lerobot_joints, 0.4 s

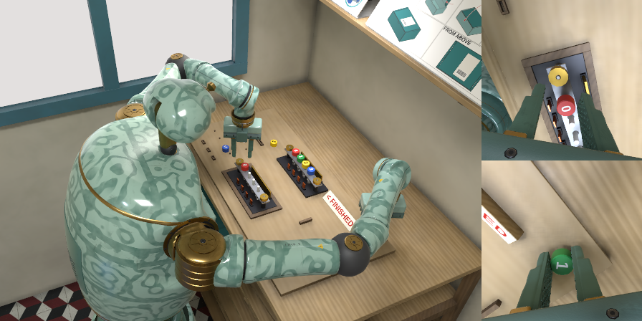R joints 99 23 -82 63 -135 114 119, 650 -173 48, -1 0 -100, 90 -44 -1, 22. L joints 105 55 -81 130 136 -120 -1, 418 210 105, 1 0 -100, 88 -47 0, 37. Torso joints 196. Base. Camera -89 -834 1080, 33 68 -65, 91 -41 2
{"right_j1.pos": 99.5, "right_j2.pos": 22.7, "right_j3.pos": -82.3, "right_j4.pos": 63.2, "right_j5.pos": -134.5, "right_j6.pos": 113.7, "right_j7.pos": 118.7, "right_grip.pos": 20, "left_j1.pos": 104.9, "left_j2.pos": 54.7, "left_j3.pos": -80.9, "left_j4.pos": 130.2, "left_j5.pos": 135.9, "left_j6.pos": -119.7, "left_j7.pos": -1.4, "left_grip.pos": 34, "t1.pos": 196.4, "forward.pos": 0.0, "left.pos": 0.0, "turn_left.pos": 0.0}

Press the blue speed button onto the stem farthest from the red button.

{"right_j1.pos": 100.8, "right_j2.pos": 20.6, "right_j3.pos": -81.2, "right_j4.pos": 76.2, "right_j5.pos": -135.3, "right_j6.pos": 118.5, "right_j7.pos": 121.3, "right_grip.pos": 0, "left_j1.pos": 97.5, "left_j2.pos": 68.7, "left_j3.pos": -76.3, "left_j4.pos": 129.0, "left_j5.pos": 132.8, "left_j6.pos": -119.6, "left_j7.pos": -23.3, "left_grip.pos": 34, "t1.pos": 198.1, "forward.pos": 0.0, "left.pos": 0.0, "turn_left.pos": 0.0}
